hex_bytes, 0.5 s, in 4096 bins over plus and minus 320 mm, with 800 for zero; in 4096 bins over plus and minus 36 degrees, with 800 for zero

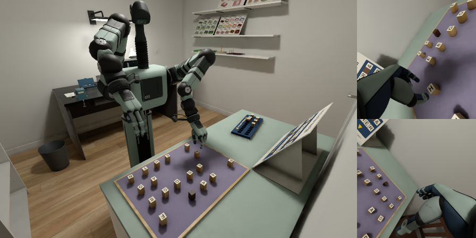R -138 259 467, 0 100 0, 66 0 -75, 81, tips 13 -10 103, 18 89 104, 3 90 105, -11 90 102. L 93 477 670, 1 100 1, -59 0 81, 20, tips 12 -17 104, 13 -62 105, 5 -36 62, -8 -34 55. Base. Camera 561, 0 45 89, 100 1 0

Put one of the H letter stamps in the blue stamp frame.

80080080080080080000080080080080080080080080080080080080081880189F7FD7FF81DCDB7FF7E3800800813800800800800800800800800800800
